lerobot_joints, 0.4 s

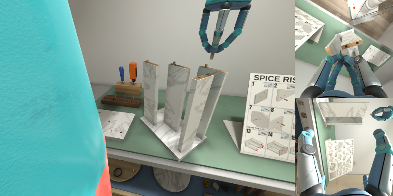R joints -13 22 -28 111 -76 25 133, 352 -80 168, 59 81 -1, 57 -41 71, 126, tips 0 -86 115, 86 0 115, 0 86 115, -86 0 115. L joints 113 68 -106 113 111 -72 88, 419 250 370, 2 1 -100, -86 -50 -2, 2, tips 0 7 122, 7 0 122, 0 -8 123, -8 0 123. Torso joints 620. Base. Head 59 30. Camera 122 78 399, 45 74 -50, 86 -52 0
{"right_j1.pos": -13.1, "right_j2.pos": 21.6, "right_j3.pos": -28.0, "right_j4.pos": 110.6, "right_j5.pos": -75.6, "right_j6.pos": 24.9, "right_j7.pos": 133.0, "right_grip.pos": 100, "right_thumb_x.pos": 0.0, "right_thumb_y.pos": -85.7, "right_thumb_z.pos": 115.0, "right_index_x.pos": 85.7, "right_index_y.pos": 0.0, "right_index_z.pos": 114.7, "right_middle_x.pos": 0.0, "right_middle_y.pos": 86.2, "right_middle_z.pos": 114.7, "right_ring_x.pos": -85.6, "right_ring_y.pos": 0.0, "right_ring_z.pos": 115.0, "left_j1.pos": 112.5, "left_j2.pos": 68.2, "left_j3.pos": -105.8, "left_j4.pos": 112.9, "left_j5.pos": 111.3, "left_j6.pos": -71.8, "left_j7.pos": 88.4, "left_grip.pos": 1, "left_thumb_x.pos": 0.0, "left_thumb_y.pos": 7.0, "left_thumb_z.pos": 122.4, "left_index_x.pos": 7.4, "left_index_y.pos": 0.0, "left_index_z.pos": 122.3, "left_middle_x.pos": 0.0, "left_middle_y.pos": -8.2, "left_middle_z.pos": 122.8, "left_ring_x.pos": -7.7, "left_ring_y.pos": 0.0, "left_ring_z.pos": 123.0, "t1.pos": 619.6, "forward.pos": 0.0, "left.pos": 0.0, "turn_left.pos": 0.0, "pan.pos": 59.0, "tilt.pos": 29.9}

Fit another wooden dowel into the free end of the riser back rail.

{"right_j1.pos": -13.2, "right_j2.pos": 21.6, "right_j3.pos": -28.0, "right_j4.pos": 110.6, "right_j5.pos": -75.5, "right_j6.pos": 24.9, "right_j7.pos": 132.9, "right_grip.pos": 100, "right_thumb_x.pos": 0.0, "right_thumb_y.pos": -86.1, "right_thumb_z.pos": 115.1, "right_index_x.pos": 85.8, "right_index_y.pos": 0.0, "right_index_z.pos": 114.6, "right_middle_x.pos": 0.0, "right_middle_y.pos": 87.1, "right_middle_z.pos": 114.2, "right_ring_x.pos": -85.7, "right_ring_y.pos": 0.0, "right_ring_z.pos": 114.9, "left_j1.pos": 113.2, "left_j2.pos": 67.4, "left_j3.pos": -105.6, "left_j4.pos": 114.7, "left_j5.pos": 111.9, "left_j6.pos": -70.9, "left_j7.pos": 91.9, "left_grip.pos": 0, "left_thumb_x.pos": 0.0, "left_thumb_y.pos": -8.9, "left_thumb_z.pos": 111.8, "left_index_x.pos": -15.5, "left_index_y.pos": 0.0, "left_index_z.pos": 105.8, "left_middle_x.pos": 0.0, "left_middle_y.pos": 16.3, "left_middle_z.pos": 104.8, "left_ring_x.pos": 17.2, "left_ring_y.pos": 0.0, "left_ring_z.pos": 104.5, "t1.pos": 619.7, "forward.pos": 0.3, "left.pos": 0.0, "turn_left.pos": 0.0, "pan.pos": 58.9, "tilt.pos": 30.0}
